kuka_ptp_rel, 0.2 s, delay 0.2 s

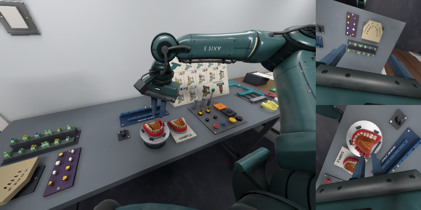R joints 125 45 -104 116 -63 86 -67, 380 -149 106, 3 6 -100, 70 71 7, 18. L joints -15 139 41 95 139 -98 34, 380 268 257, 0 0 -100, 0 100 0, 110. Torso joints 261. Base. Head -23 35. Camera 110 -35 346, 75 -32 -57, -39 -92 0

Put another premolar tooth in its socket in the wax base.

R: PTP_REL {A1 -2.74, A2 -5.09, A3 -2.88, A4 -10.73, A5 -0.13, A6 -0.87, A7 7.59}
L: PTP_REL {A1 0.03, A2 0.01, A3 0.02, A4 -0.05, A5 0.02, A6 -0.06, A7 -0.01}
